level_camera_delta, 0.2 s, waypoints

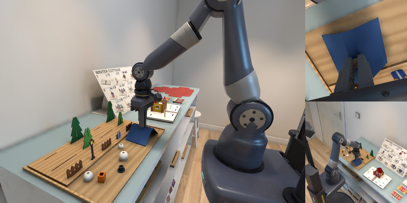R -34 284 581, 1 100 0, -46 0 -89, 9. Base. Camera 356, 1 30 95, 100 -3 0

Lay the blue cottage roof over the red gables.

R500496500500500500491 B500500500
